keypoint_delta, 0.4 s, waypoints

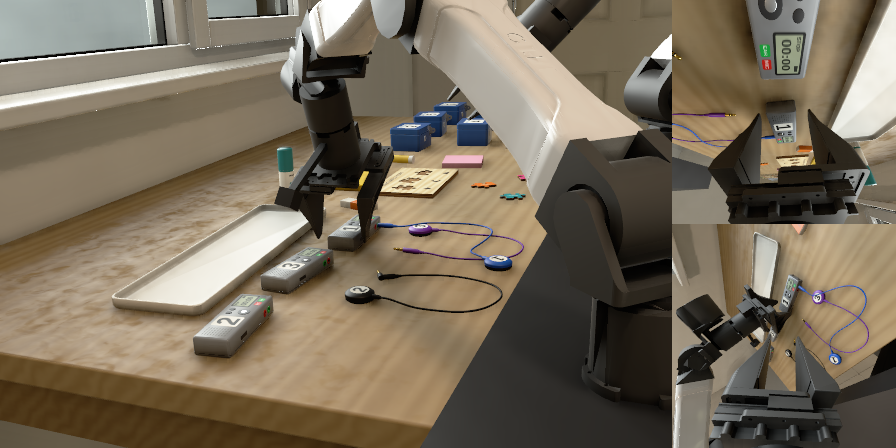R 161 121 936, -71 71 -1, 71 70 -9, 34. L -7 279 908, 15 91 39, -93 -1 38, 63. Camera 1082, -1 28 96, 100 5 0

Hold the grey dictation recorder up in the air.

R500500500 L501503502499501501499501501
